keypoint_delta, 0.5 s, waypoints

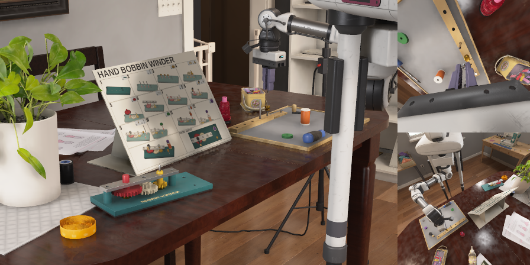R 227 458 2166, 0 100 1, -62 -1 78, 10. Base. Camera 583, 0 27 96, 100 1 0

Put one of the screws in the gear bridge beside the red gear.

R399490327500500515500501484 B500500500
